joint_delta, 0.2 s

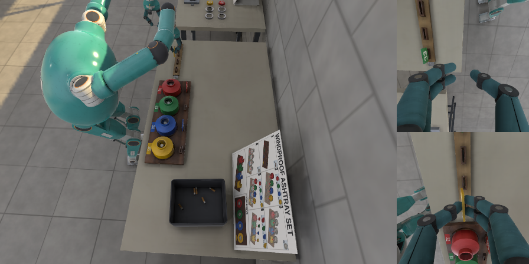R joints 130 19 -82 71 105 -87 94, 471 135 126, 2 0 -100, 97 -25 2, 0, tips 0 -8 145, 12 8 146, -12 8 146. L joints 100 99 -53 123 -68 99 -142, 390 312 184, -1 0 -100, -97 26 1, 24, tips 0 21 145, 12 -20 147, -12 -20 147. Torso joints 400. Base. Camera 420 -887 992, 8 47 -88, 98 -20 -1

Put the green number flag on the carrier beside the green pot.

R507615499657524505544500t500515492i500489495m500488495 L480416472425425486489499t500499500i500500500m500500500 B500500500
